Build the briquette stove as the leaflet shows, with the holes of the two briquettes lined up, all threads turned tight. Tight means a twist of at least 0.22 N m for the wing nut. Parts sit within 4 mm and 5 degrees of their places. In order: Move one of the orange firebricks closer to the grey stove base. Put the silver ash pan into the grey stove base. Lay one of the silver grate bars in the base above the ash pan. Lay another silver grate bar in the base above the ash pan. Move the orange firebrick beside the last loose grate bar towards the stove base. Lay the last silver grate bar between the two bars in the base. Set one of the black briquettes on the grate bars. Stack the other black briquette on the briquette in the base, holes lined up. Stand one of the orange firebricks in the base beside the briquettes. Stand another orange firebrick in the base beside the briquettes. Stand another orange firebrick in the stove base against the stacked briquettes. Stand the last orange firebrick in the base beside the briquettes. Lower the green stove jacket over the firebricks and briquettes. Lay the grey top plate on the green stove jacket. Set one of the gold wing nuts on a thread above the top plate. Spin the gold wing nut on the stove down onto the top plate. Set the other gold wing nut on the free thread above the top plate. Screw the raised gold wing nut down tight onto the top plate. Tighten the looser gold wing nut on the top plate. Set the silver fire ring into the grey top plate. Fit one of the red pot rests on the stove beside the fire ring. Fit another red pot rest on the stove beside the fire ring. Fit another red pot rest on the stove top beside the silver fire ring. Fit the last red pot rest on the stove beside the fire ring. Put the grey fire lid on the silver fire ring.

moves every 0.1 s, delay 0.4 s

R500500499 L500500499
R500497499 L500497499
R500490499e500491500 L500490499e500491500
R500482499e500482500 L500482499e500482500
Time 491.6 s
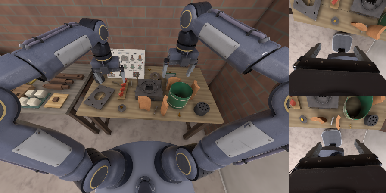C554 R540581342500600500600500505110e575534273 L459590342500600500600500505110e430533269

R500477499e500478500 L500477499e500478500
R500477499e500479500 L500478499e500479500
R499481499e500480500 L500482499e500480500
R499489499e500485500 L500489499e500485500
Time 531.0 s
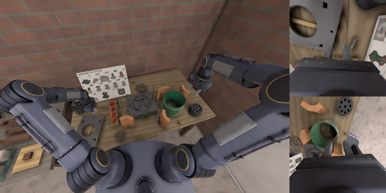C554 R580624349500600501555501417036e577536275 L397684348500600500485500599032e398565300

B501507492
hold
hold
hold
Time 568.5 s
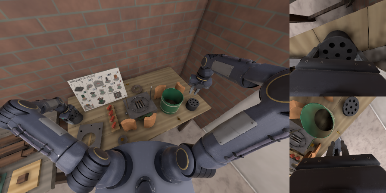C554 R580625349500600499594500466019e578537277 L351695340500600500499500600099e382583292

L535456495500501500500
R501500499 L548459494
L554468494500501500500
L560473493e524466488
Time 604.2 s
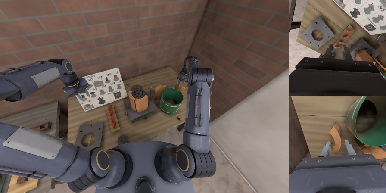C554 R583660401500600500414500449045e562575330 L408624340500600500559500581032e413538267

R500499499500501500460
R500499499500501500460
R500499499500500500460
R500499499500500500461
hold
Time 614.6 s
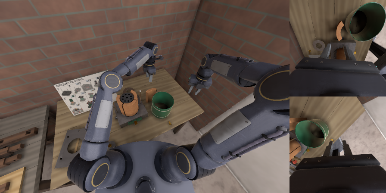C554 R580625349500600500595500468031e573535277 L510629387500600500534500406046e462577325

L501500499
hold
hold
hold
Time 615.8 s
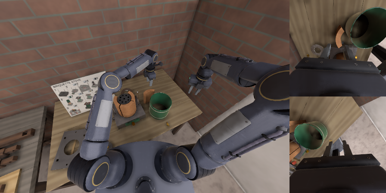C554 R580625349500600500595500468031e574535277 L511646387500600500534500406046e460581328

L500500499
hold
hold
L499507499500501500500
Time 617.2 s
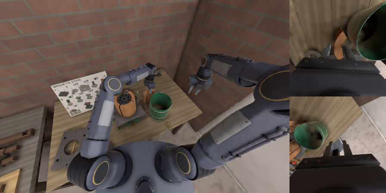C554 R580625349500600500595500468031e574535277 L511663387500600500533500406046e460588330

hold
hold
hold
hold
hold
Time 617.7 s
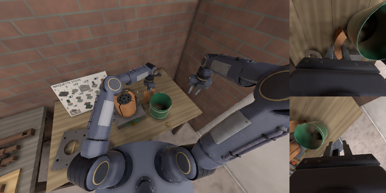C554 R580625349500600500595500468031e574535277 L511663387500600500533500406025e460587330

hold
L500487500
L499474499500500500500e498491497
L494457499500499500500e494484495
L485449498
L470453499501498500500
L456463498501497500500
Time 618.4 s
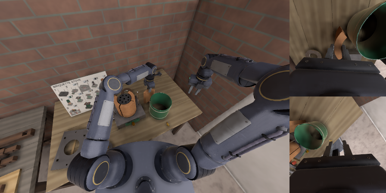C554 R580625349500600500595500468031e574535277 L511658387500600500533500406025e459586329

L445475497500497500500
L444484496
L442489495500498500500
L441491492500497500500e457489484
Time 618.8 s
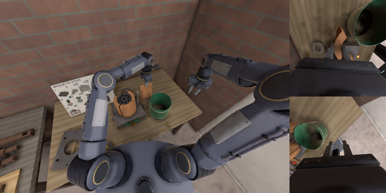C554 R580625349500600500595500468031e574535277 L499640387500600501536501407025e450575326

L443492486e458488480
L448493479500498500500
L463496469500498500500
L479502465499498500500
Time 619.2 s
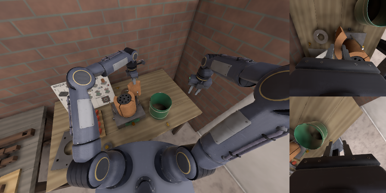C554 R580624349500600500595500468031e574535277 L474635385500600500539500408025e431568320

L493509473
L500513486
L502511494
L501504497
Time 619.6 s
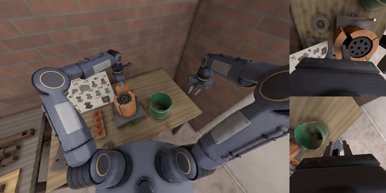C554 R580624349500600500595500468031e574535277 L457635373500600500542500409025e417560308

L501499499
hold
L500498498
hold
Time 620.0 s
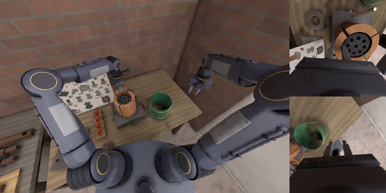C554 R580624349500600500595500468031e574535277 L457640370500600500542500409025e415560307

hold
hold
hold
hold
L501497499
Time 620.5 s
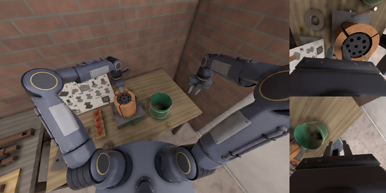C554 R580624349500600500595500468031e574535277 L457641370500600500542500409025e415560307

hold
L501497498
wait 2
L500498497500501500500
L500499496500502500500
L500502497
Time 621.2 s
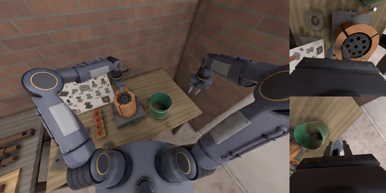C554 R580624349500600500595500468031e574535277 L457641370500600500542500409025e416560307

L500505498
L500506499
L500505499
L500503499
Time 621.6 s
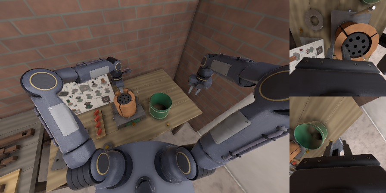C554 R580624349500600500595500468031e574535277 L457641369500600500540500408025e415560307

hold
hold
hold
hold
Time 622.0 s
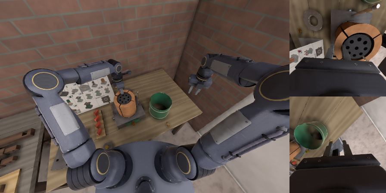C554 R580624349500600500595500468031e574535277 L457645369500600500540500408025e415561308

L500500499501500500510
L500500499501500500507
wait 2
L500500498
hold
R495505501500499500494 L500493499
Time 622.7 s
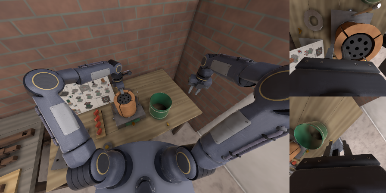C554 R580624349500600500595500468031e574535277 L457645369500600500540500408028e415561308

R486514503500496500500 L500479499500499500500
R474524505500493500500 L507469492500492500494
R464534508500490500500 L519465479500480500500e508480484
R461539509500489500500 L532475471500473500500e512480486
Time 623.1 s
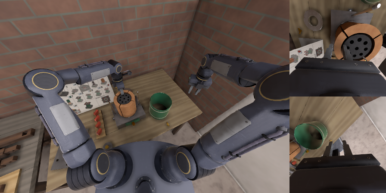C554 R580625350500600500595500469031e574535278 L457645369500600500540500408032e415560307

R460541509500489500500 L543490467500472500500
R468537508501491500500 L550506473500473500500
R481533504501495500500 L556515485500472500500
R493522501501498500500 L558521497499472500500
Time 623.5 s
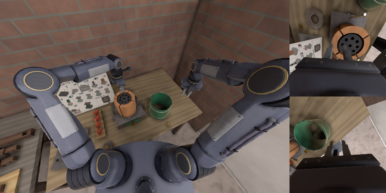C554 R569635352500600500598500478025e572537285 L461633365500600500553500415026e417555303

R498510500 L556524505500474499500
L553525510501475499500
L551526512500476500500e544523525
L543527510500481500500
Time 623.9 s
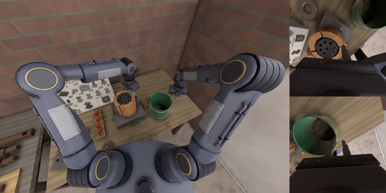C554 R556653356500600500600500491025e565542299 L485636354499600500586501449026e433552307

L525527506501488499500
L510521503501494499500
L502510501
hold
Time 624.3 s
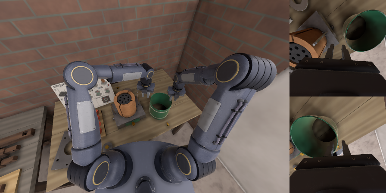C554 R555654356500600500600500491025e565542299 L506645358499600500598501480026e448558315

hold
hold
hold
hold
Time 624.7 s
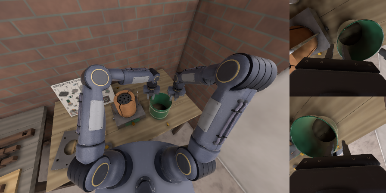C554 R555654356500600500600500491025e565542299 L513654360500600500600500491026e455564319

R499507500 L499507499
R498515500 L498515500
R499517500499500500500 L498518500
R499515500 L499515500
R499509499 L499508499
L499502499
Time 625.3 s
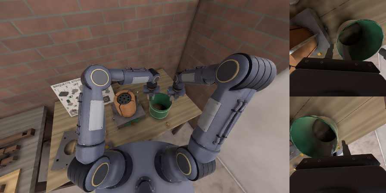C554 R555656356500600500600500491025e565544302 L513656360500600500600500491026e455565320

hold
R500499499500500500474 L500499499500500500474
hold
hold
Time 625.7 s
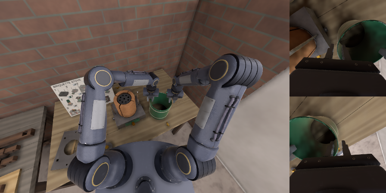C554 R555662356500600499600500491025e564546304 L512662360500600500600500491026e456567320

hold
hold
hold
hold
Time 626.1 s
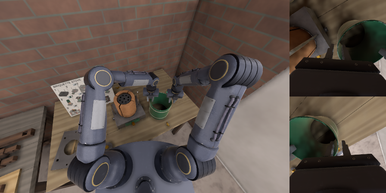C554 R555662356500600499600500491023e564546304 L513662360500600500600500491026e456567321

hold
R499486498 L499487498
R498472496501500500500 L498472496
R495457492501499500500 L495457490500498500500
R491447488501497500500 L491447483500497500500e483473480
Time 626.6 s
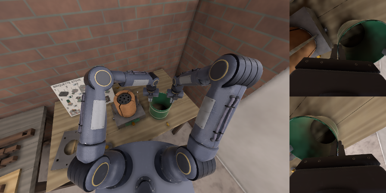C554 R555662356500600499600500491003e564546304 L513662360500600500600500491004e456567321

R489442486501496500500 L489442480500496500500
R488442486500497501500 L488441480500496500500
R488442486500497501500 L488441480500496500500
R487441487500496500500 L486440480500495500500
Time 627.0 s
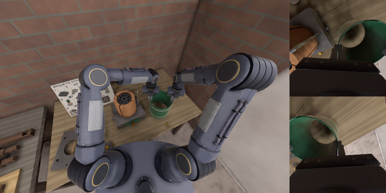C554 R554651355500600499600500492003e565541297 L511651358500600500600500491004e453561316

R482441489500496500500 L482440482500495500500
R476443493501496500500 L476442486500496500500
R468449499501496500500 L468449492500496500500
R460453505500496500500 L460453498500495500500e478492479
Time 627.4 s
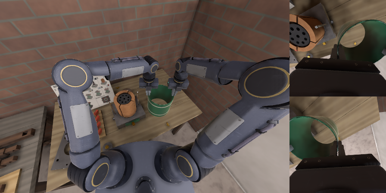C554 R548623348500600499600500499003e569534278 L506623349500600500600500498004e444546302

R452462512500497500500 L452461505500495500500
R446470517501497500500 L446470510500495500500
R441480517501496500500 L441479511500496500500
R439489516501496501500 L439488509500496500500
